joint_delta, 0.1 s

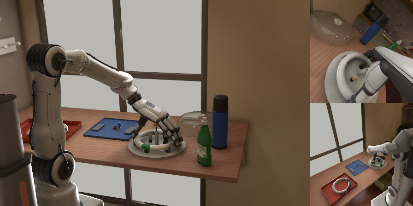R joints 5 -1 120 -64 69 80, 517 -168 798, 0 -3 -100, 18 -98 3, 136, tips 26 -38 164, 32 168 168, 4 168 176, -20 161 170, -46 160 137. Torso joints 278. Base. Camera -749 -806 1433, 85 43 -31, 44 -90 -3

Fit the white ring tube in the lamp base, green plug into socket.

R498501499495509500500t494508503i499485507m501484504r502485505l499503497 B500500500
